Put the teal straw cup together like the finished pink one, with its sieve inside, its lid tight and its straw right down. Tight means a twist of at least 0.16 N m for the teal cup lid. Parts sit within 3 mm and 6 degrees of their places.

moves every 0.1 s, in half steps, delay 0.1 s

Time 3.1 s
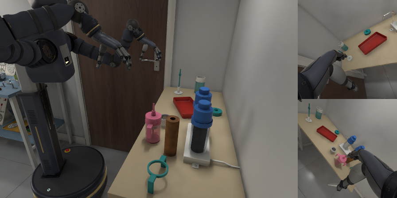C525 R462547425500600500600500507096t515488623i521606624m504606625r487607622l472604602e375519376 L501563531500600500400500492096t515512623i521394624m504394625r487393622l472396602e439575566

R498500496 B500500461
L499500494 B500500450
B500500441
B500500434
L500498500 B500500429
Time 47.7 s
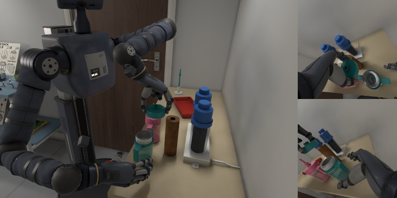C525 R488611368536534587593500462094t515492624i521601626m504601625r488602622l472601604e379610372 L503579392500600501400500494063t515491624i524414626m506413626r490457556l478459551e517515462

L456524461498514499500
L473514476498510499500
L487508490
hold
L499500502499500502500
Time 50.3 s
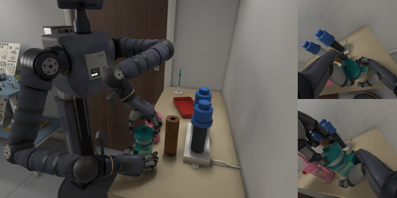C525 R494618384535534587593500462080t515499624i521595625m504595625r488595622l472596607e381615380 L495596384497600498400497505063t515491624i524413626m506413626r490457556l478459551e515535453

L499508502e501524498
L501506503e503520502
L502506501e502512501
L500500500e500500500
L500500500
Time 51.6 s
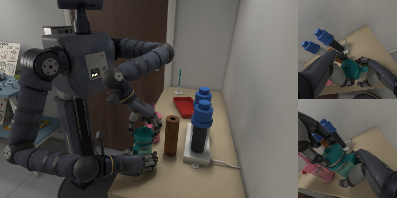C525 R495618384535534587593500462074t515502624i521591625m504592625r488593622l473594608e382615380 L495597384497600498400498505063t515491624i524414626m506413625r490457556l478459551e515539453

Rt500506500i500494500m500495500r500495500l500493501
Rt500505500i500494500m500495500r500495500l500493501
Rt500500501i500499500m500495500r500495500l500494500 L500500500502504501500
Rt500499500m500499500r500495500l500495500 L500500500502526501500
Rt500513500i500494500m500498500r500495500l500498500 L502502501500554500500e532512532
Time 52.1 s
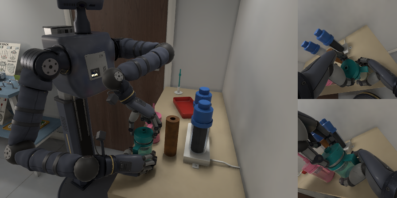C525 R495619384535534587593500462064t515506624i521584625m504585625r488585622l473584609e382615380 L495597384497600499400497506063t515491624i524414626m506413625r490457556l478459551e515539453

Rt501527497i500488499m500496499 L502502501499578502500e550534552
Rt501536494i500482499m500492499r500496500 L502502501499594502500
Rt501534494 L502502501499604502500
R500500500t501534494i499481498m500491499l500499500 L500502500499606502500
Rt501533494m500490499r500495499 L499502502501602503500
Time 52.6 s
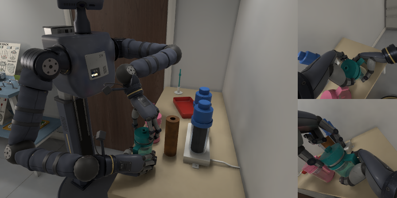C525 R495618384536534587593500462060t516509624i521584625m504585625r488584622l473582609e382615380 L495597384497600501431497572063t515491624i523414626m506413625r490457556l478459551e527543467

L501502503499600502500
L502502501499592502500
L500502500499584502500
L500502500501582503500
L500502500502580501500
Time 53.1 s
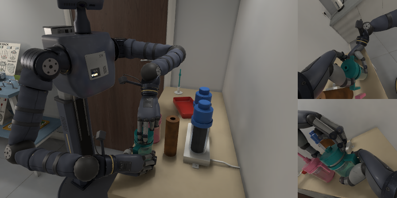C525 R495618384536534587593500462060t515509624i521584625m504585625r487584621l473581609e382615380 L495597385500600503521497598063t515491624i523414626m506413625r490457556l478459551e534547480

L500502500502580501500
L500500500502586501500
L500502500500594500500
L500502500500600500500e458510431
L500502500500604500500e449478419
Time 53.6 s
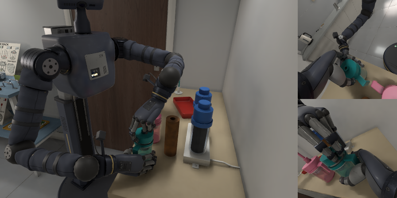C525 R495618384536534587593500462060t515509624i521583625m504585625r487584621l473581609e381615380 L495598385501600503586498551063t515491624i523414626m506413625r490457556l478459551e527554468

L499500497498592499500e449462423
L499500497499570497500t501483499m501509499r500499499l500499499
L500500500501542498500t500492500i500504500m500504500
L502500501501518498500t499500500i500499500m499500500r500501500l500500501
L502500501499506497500t500501500i500498500m500498500r500501501l500501501
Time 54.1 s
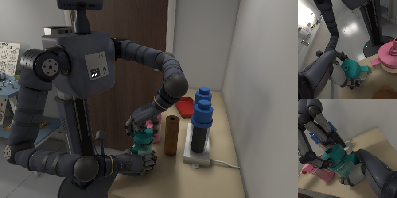C525 R495618384536534587593500462060t515509624i521583625m504585625r487584621l473581609e381616380 L495598384501600502600499490063t516492625i524414626m506414626r490457556l478458551e518549455

Lt500502500i500497500m500497500
Lt500503500i500496500m500496500
Lt499507500i500495500m500495500r500500502l501500501
Lt499506500l501500503
Lt500503500m501498500r500501506l501501503
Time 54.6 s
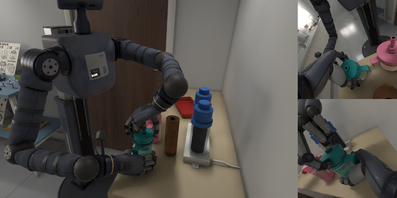C525 R495618384536534587593500462060t515509624i521584625m504585625r487584621l473581609e382616380 L495598384502600501599498488073t515497625i524409626m505409626r490458557l478459552e517549455

L500500500500484500500r500501504l501503504
L500500500501456498500l501502503
L502500501501428498500r500500502l501501503e550498560
L503500502500406500500r500500502
L503500502499400502500r500500502e555482582
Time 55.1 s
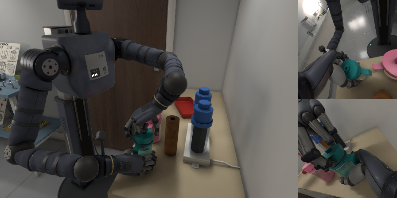C525 R495618384536534587593500462060t515509624i521584625m504585625r487584621l473581609e382616380 L495598384503600503598496518078t515500625i524407626m506407626r490459563l479462557e523549462

L500498500497404501500r500500502l500500501
L500498500498410499500e528442553
L499498502499420502500r500501501l500499501
L499500502499426502500r500501501
L500500500500430500500
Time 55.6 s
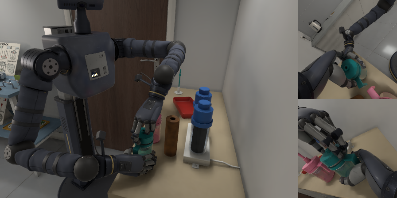C525 R495618384536534587593500462060t515509624i521584625m504585625r487584621l473581609e382615380 L495597385500600504549497587078t515500625i524407626m506407626r490459565l479462559e533538478

L500500500500430500500e495472497
L497500501500430500500e500516496
L500500500500426500500e500546488
L503500499500412500500e489540469
L500500500500398500500
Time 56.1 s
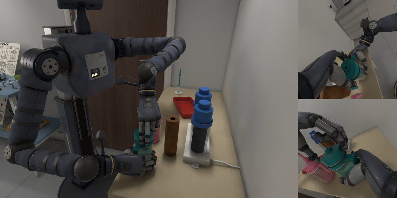C525 R495618384536534587593500462060t515509624i521584625m504585625r487584621l473581609e382616380 L495598385497600503476497597078t515500625i524407626m506407626r490460566l479461559e532538475

L498498499501392498500
L498500499501392498500e450522422
L498502499501392498500e446536424
L499502502503394499500t500496500i500503500m500504500e441522425
L499500502503412499500i500504500m500505500
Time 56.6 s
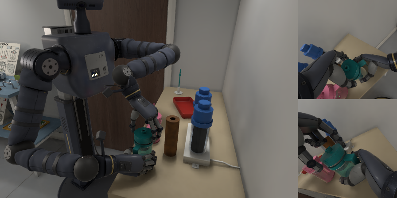C525 R495618384536534587593500462060t515509624i521584625m504585625r487584621l473581609e382615380 L495597384496600499409497541078t515500625i524407626m506407626r490460566l479461559e522542460

L497500501503438499500t500496500i500504500
L499500502503466499500t500496500i500504500m500505500
Lt500496500i500504500m500505500
Lt500496500i500504500m500505500
Lt499500500i500499500m500500499
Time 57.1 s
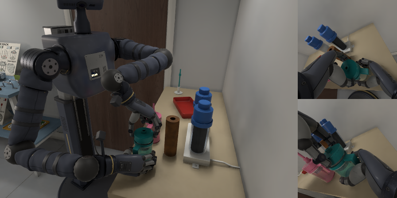C525 R495618384536534587593500462060t515509624i521583625m504585625r487584621l473581609e382615380 L495597385498600498400497492066t516494625i524413626m506414626r490460566l479461559e514545451

Lt500494500i500502500m500503499r500500499
Lt500487500i500506500m500506499r500500497l500500497
L499500502500504500500t501482499i499509500m500509499l501500497
L500500500500528500500m500509499r500500497
L500500500500556500500t500483499i499510500m500511499r500500497l501499498e533484530
L502502501500580500500l500500498
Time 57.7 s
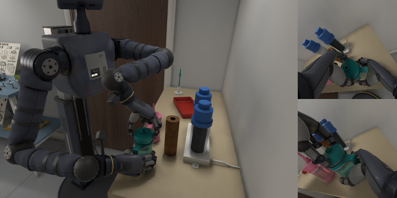C525 R495618384536534587593500462060t515509624i521583625m504585625r487584621l473581609e382615380 L495598384497600499400497507063t516492625i523413625m506414625r490460563l479461556e515544452

Re498500499 L502502501501598503500r500500497l500500498e558506567
L502502501501606503500m500510499r500500497l500500498
L502502501499608502500
L499502502499606502500r500499498l500499498
L499502502499604502500
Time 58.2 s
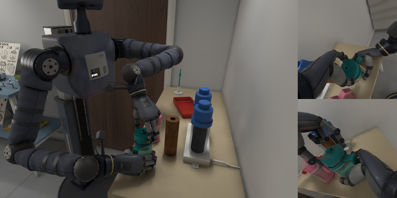C525 R495618384536534587593500462060t515509624i521583625m504585625r487584621l473581609e381615380 L495598385498600502456497590063t516492625i524414626m506414625r490460559l479460553e531545473

L500502500501596503500e522504544
L500502500501586503500r500499498l500499499
L500502500501582503500
L500502500501582503500
L503502499501580503500r499498499
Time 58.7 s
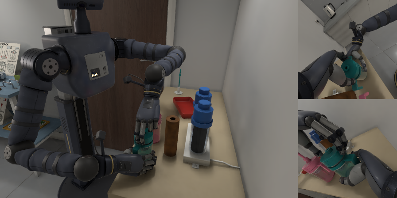C525 R495618384536534587593500462060t515509624i521583625m504585625r487584621l473581609e381615380 L495598385500600503531497595063t515492625i524414626m506414625r490459556l478459551e534546479

L502502501502584501500
L500502500501590498500
L500502500500596500500e464510437
L500502500500602500500e453490424
L500502500501598498500e445478418
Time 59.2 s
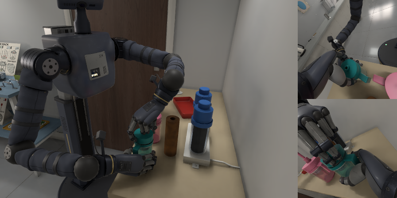C525 R495618385536534587593500462060t515509624i521583625m504585625r487584621l473581609e381615380 L495598385501600503592498540063t515492625i524414626m506414625r490457556l478458551e528554470

L500500500499580497500
L500500500498554499500t500490500i500506500m500506500
L502500501501526498500t500498500i500501500m500501500
L502500501501508498500t500501500i500499500m500499500
Lt500502500i500497500m500497500
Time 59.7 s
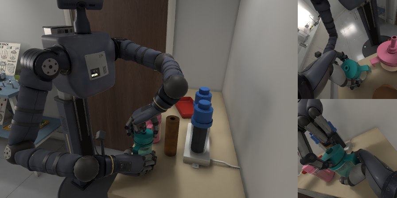C525 R495618384536534587593500462060t515509624i521583625m504585625r487584621l473581609e382615380 L495598385502600501599498488066t515494625i524413626m506413626r490457556l478458551e517551455

Lt500503500i500496500m500496500
Lt500505500i500494500m500494500r500501501l500501501
Lt500505500i500496500r500501502l500501504
Lr500502506l500501503
L500500500500490500500r500501504l501502504
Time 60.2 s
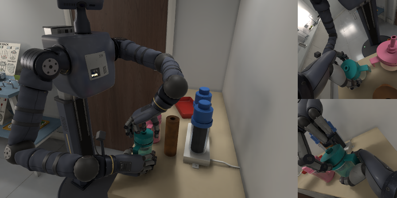C525 R495618384536534587593500462060t515509624i521584625m504585625r487584621l473581609e382615380 L495598385503600501599498488077t515499625i524407626m506407626r490458558l478460554e517551455

L500500500500466500500r501503504l501502503
L502500501500438500500r500502503l501501503e545502552
L502500501500412500500r500501503
L502500501500400500500l501500502
Rr501495500 L499500502500402500500e545478571
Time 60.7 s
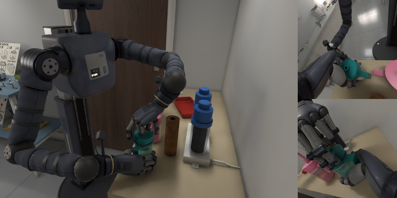C525 R495618384536534587593500462060t515509624i521583625m504585625r487584621l473581609e382615380 L495598384502600503591497540078t515500625i524407626m506407626r490461564l479461558e525551465

L500498500498406499500r500499501e535446557
L500498500497416501500r500499501
L499498502499424502500r500499501e510442522
L499500502499428502500
L500500500500428500500e501480506
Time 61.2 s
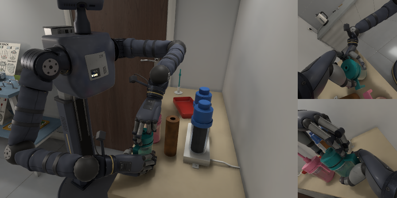C525 R495618384536534587593500462060t515509624i521583625m504585625r488584621l473581609e381616380 L495598385500600504534497594078t515500625i524407626m506407626r490460565l479461559e533539478

L500500500500426500500e500526496
L500502500500422500500e498556485
Re500498500 L500500500500410500500e483550466
L498500499501398498500
L498500499501392498500
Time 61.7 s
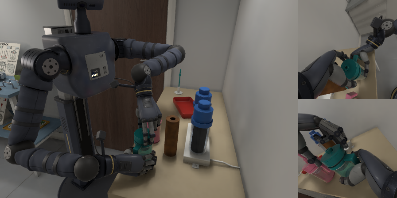C525 R495618384536534587593500462060t515509624i521583625m504585625r488584622l473581609e381615380 L495598385497600502458497591078t515500625i524407626m506407626r490460566l479461559e532544476

L498500499501392498500e451506424
L500500500501392498500e443500422
L499502502503396499500t500496500i500504500m500505500e441494428
L499500502503416499500
L499498502503440499500i500504500m500505500
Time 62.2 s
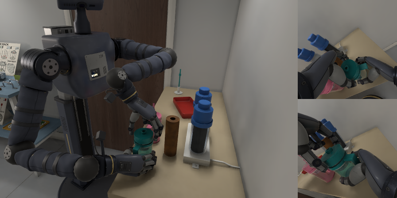C525 R495618384536534587593500462060t515509624i521584625m504585625r488584622l473581609e381616380 L495598384497600498401497516074t515498625i524409626m506409626r490460566l479461559e519545457

L498500503503470499500t500497500i500504500m500505500
Lt500497500i500504500m500505500
Lt500497500i500504500m500505500
L500500500500500500500t500501500i500499500m500499500
Lt500494500i500502500m500503499l500499500
Lt500487500i499505500m500506499r500500497l500499498
Lt500482499i499509499m500509498
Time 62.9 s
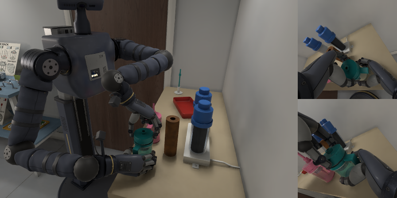C525 R495618384536534587593500462060t515509624i521583625m504585625r488584622l473581609e381616380 L495598385498600498400498496066t515494625i524413626m506414625r490460565l479461559e514546452

L500500500502506501500i499508500m500509499r500500497l501500497
L500500500502528501500t501483499i500510500m500511499r500500497l501499498
L500500500500556500500l501499498
L502502501499582502500r500500497l500500498e548480551
L502502501499600502500t500483499l500500498
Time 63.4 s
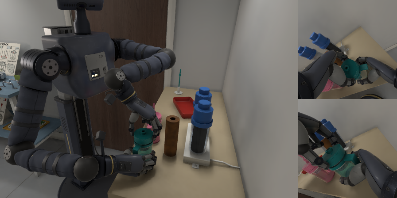C525 R495618384536534587593500462060t515509624i521583625m504585625r488584622l473581609e381616380 L495598384497600500406497535063t516493625i524415626m506415625r490460560l479460555e521544458

L501502503499606502500r500499497l500500498
L499502502499606502500e551498574
L500502500499604502500r500499498l500499498
L500502500501602503500e532496555
L500502500501594503500
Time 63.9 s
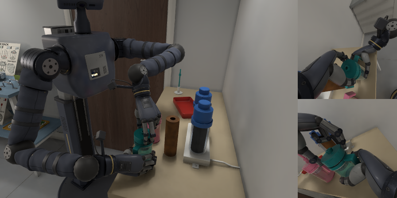C525 R495618384536534587593500462060t515509624i521583625m504585625r488584622l473581609e381615380 L495598385498600502469497595063t516493625i524415626m506415625r490459557l479459552e531543474

L502502501499584502500r499499499l500499499e513502525
L502502501499578502500
L500502500502578501500
L500502500502580501500r500499499
L500502500502586501500e481556467
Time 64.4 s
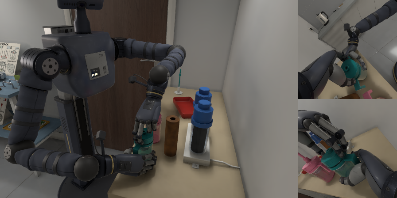C525 R495618385536534587593500462060t515509624i521583625m504585625r488584622l473581609e381615380 L495598385501600503546497589063t516493625i524415626m506415626r490458556l478458551e534545479

L500502500502594501500
L500502500502602501500
L500502500500606500500e449490416
L500502500500594500500e447470422
L500500500501574498500
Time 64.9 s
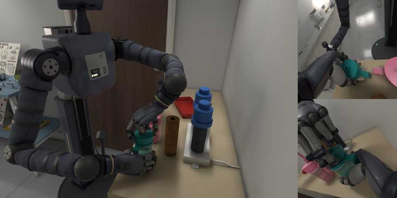C525 R495618384536534587593500462060t515509624i521584625m504585626r488584622l473581609e381616380 L495599385502600502598498517063t515493625i524415626m506415626r490457556l478458551e525553464

L500500500501548498500t500491500i499504500m500505499
L502500501499522497500t501500500i500499500m500500501
Rt503533494m500490498r500495500 Lt500501500i500498500m500498500
Lt500503500i500497500m500497500
Lt500504500i500497500m500497500
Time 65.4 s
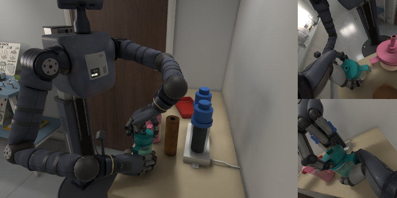C525 R495618384536534587593500462060t515509624i521584625m504585625r488584622l473581609e382615380 L495599385503600501599497488067t516495625i524413626m506413626r490457556l478458551e517550455

Lt500505500i500495500m500493500r500501502l500501501
Lt500503500m500495500r500502506l500500503
Li500497500r500501505l500501503
L500500500500486500500t499500500r500501503l501502506
L500500500500460500500r500500502e530500531
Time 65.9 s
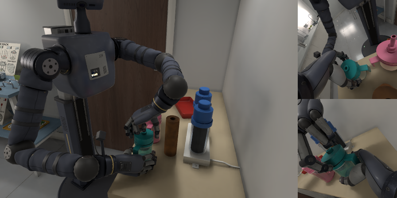C525 R495618384536534587593500462060t515509624i521584625m504585625r488584622l473581609e382615380 L495599384503600501599497489077t516500625i524407626m506407626r490459561l478459554e517550455

L500500500500434500500r500500502l500500503
L502500501500412500500r500500502l500500502e556496573
L502500501500400500500r500500502
L502500501497398501500r500500502
L499498502497404501500r500500502e535446557
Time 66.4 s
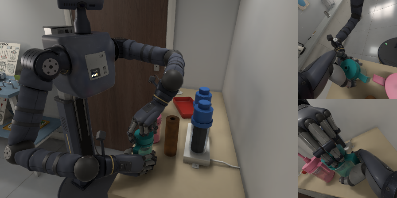C525 R495618384536534587593500462060t516509625i521584625m504585625r488584622l473581609e381615380 L495599384502600504575496566077t515499625i524407626m506407626r490459564l478460559e531548473

L499498502499416502500r500500502
L500498500499426502500l501500501
L498502499500430500500
L499500502500430500500e499484502
L497500501500428500500e500534496
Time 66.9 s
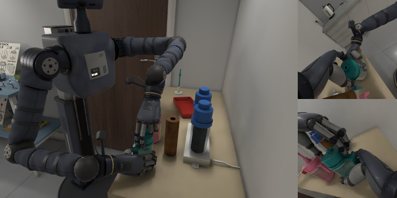C525 R495618384536534587593500462060t516509625i521584625m504585625r488584622l473581609e381615380 L495599385499600504512497599077t515499625i524407626m506407626r490459566l479461560e533535478

L500500500500418500500e496558483
Rt501533493 L501498498500406500500
L500500500501398498500
L498500499501394498500
L498500499501394498500
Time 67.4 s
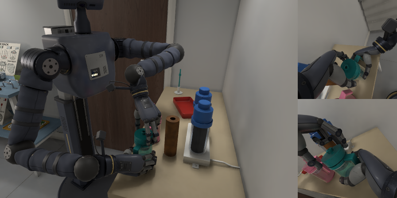C525 R495618384536534587593500462060t515509624i521584625m504585625r488584622l473581609e381615380 L495599385496600501431497572077t515499625i524407626m506407626r490459566l479461560e528543468

L500500500501394498500
L499500502501406498500t500497500i500504500m500504500
L497500501503428499500
L499502502503454499500t500497500m500504500
L499502502503480499500t500497500i500504500m500505500
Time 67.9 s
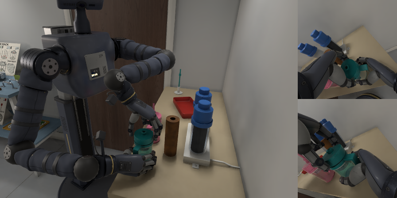C525 R495618384536534587593500462060t515509624i521584625m504585625r488584622l473581609e381615380 L495599384497600498400497508072t515497625i524411626m506410626r490459566l479461560e517547454

L499500502t500497500m500505500
Lt500497500i500504500m500505500
L500500500500500500500t500497500i500498500m500499500
Lt500499500i499500500m500501499
Lt500492500i499504500m500505499r500500498l500500498
L499500502500514500500t501486500i499508500m500509499r500500497
L500500500500538500500t501483499i500509500m500510499l500500497
